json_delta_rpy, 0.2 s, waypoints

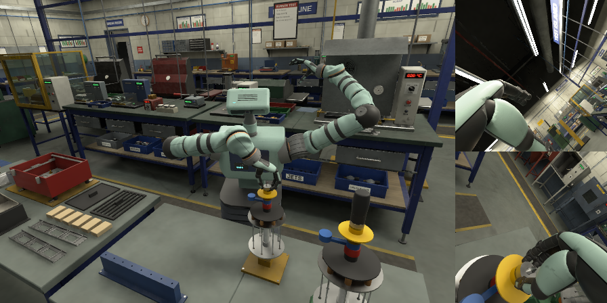R 454 101 354, 0 -1 -100, -10 99 -1, 18, tips 13 24 104, 20 55 105, 4 55 105. L -152 209 661, -38 -78 -50, 25 43 -87, 81, tips 13 10 103, 18 -89 104, 3 -90 105. Base. Camera 1229 134 812, -90 -19 -39, -19 98 -4

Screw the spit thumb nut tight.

{"right": {"position": {"x": 0.4, "y": 1.2, "z": 0.5}, "rotation": {"roll": -0.2, "pitch": -0.4, "yaw": -20.0}, "grip": 0.04, "thumb": {"thumb_x": 3.0, "thumb_y": 29.0, "thumb_z": -13.0}, "index": {"index_x": -2.4, "index_y": -14.8, "index_z": -5.1}, "middle": {"middle_x": 0.4, "middle_y": -13.0, "middle_z": -6.0}}, "left": {"position": {"x": -0.2, "y": 0.2, "z": -0.1}, "rotation": {"roll": 0.1, "pitch": 0.0, "yaw": 0.0}, "thumb": {"thumb_x": -0.1, "thumb_y": 0.0, "thumb_z": 0.0}, "index": {"index_x": 0.1, "index_y": 0.0, "index_z": 0.0}}, "base": {"forward": 0.0, "left": 0.1, "turn_left": 0.0}}
